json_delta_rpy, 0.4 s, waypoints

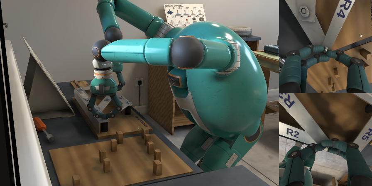R 388 -123 56, 1 0 -100, 42 -91 0, 0, tips 0 -10 130, 12 -1 127, -12 14 132. L 517 172 56, 0 -1 -100, -88 47 0, 0, tips 0 11 130, 12 -12 133, -12 2 126. Base. Camera 830 1262 504, -36 -88 -30, -93 37 1

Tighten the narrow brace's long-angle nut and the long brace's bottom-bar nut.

{"right": {"position": {"x": 1.2, "y": -1.0, "z": -2.1}, "rotation": {"roll": -0.1, "pitch": 0.0, "yaw": -2.4}, "grip": 0.06, "thumb": {"thumb_x": 0.0, "thumb_y": -5.3, "thumb_z": 0.0}, "index": {"index_x": 0.0, "index_y": 5.1, "index_z": 0.1}, "middle": {"middle_x": 0.0, "middle_y": 5.0, "middle_z": -0.1}}, "left": {"position": {"x": 1.4, "y": -0.6, "z": -2.2}, "rotation": {"roll": 0.0, "pitch": 0.0, "yaw": -21.8}, "thumb": {"thumb_x": 0.0, "thumb_y": 1.6, "thumb_z": 0.1}, "index": {"index_x": 0.0, "index_y": -1.6, "index_z": 0.1}, "middle": {"middle_x": 0.0, "middle_y": -1.5, "middle_z": 0.0}}}
